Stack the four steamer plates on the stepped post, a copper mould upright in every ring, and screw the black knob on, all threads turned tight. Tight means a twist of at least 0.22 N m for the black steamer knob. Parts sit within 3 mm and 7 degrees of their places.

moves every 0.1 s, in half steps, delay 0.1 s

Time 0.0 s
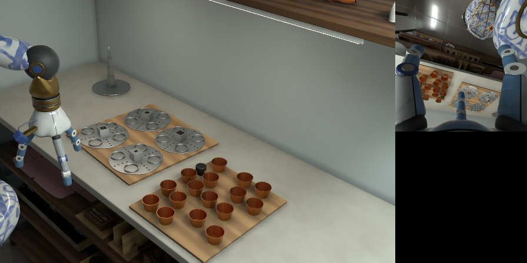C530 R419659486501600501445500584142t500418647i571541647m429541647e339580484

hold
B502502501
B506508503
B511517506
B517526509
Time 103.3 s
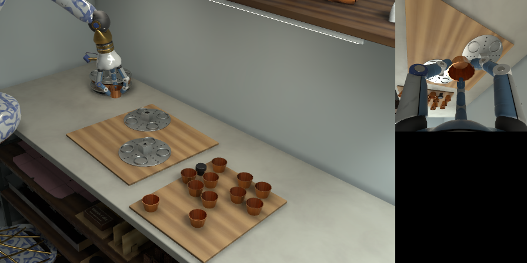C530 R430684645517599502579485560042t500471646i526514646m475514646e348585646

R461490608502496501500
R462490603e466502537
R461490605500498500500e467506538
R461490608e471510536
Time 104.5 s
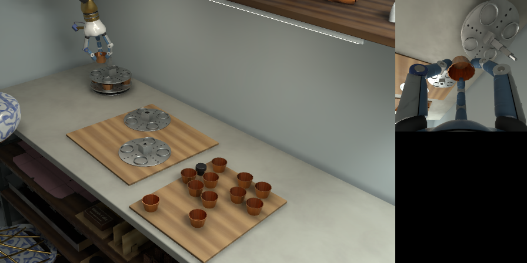C530 R406678712515599502577487562042t500472646i526514646m475515646e331591669

R464494605
R474504607
R492518603501498498500
R522542585503496500500
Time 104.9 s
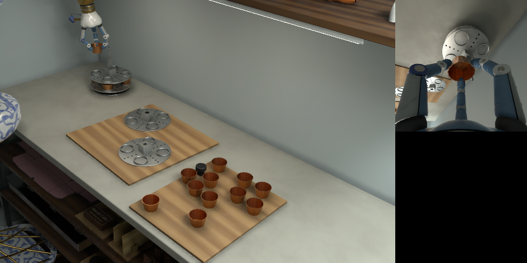C530 R398677735515599502576487564042t500472646i526514646m475515646e331601678

R549564562
R564576541503498500500
R563578526
R542564513503498500500
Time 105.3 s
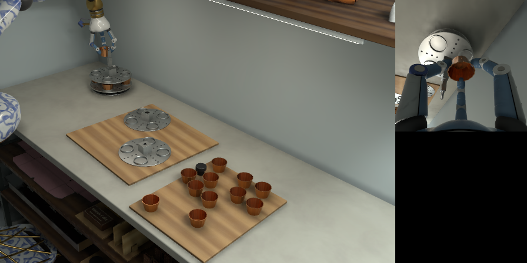C530 R406689749515599502575487565042t500472646i526514646m475515646e343620687

R524548505
R509526501
hold
hold
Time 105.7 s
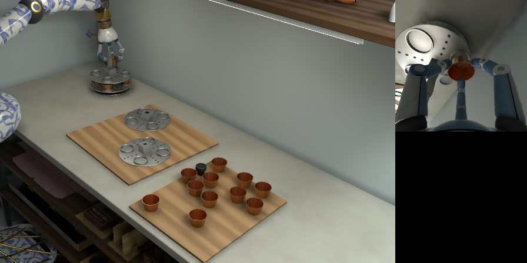C530 R411699751515599503574487565042t500472646i526514646m475515646e349630688

hold
R501508498
R501518498
R501522498
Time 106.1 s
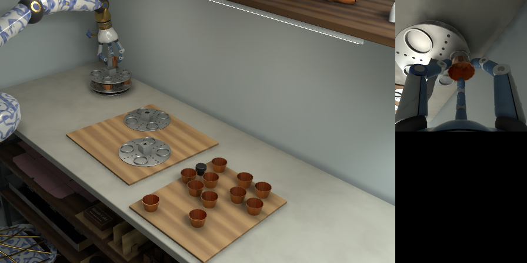C530 R412700751515599504574486565042t500472646i526514646m475515646e349629688

R500518500500500503500
R500510500
hold
hold
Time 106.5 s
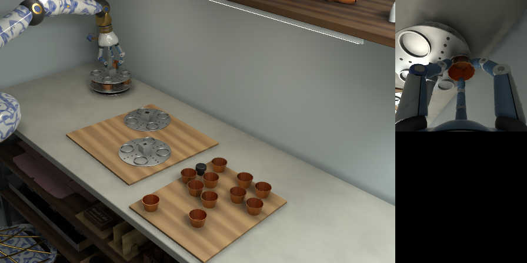C530 R412704751514599504574487565042t500472646i526514646m475515646e349631688

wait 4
R499500502
hold
hold
hold
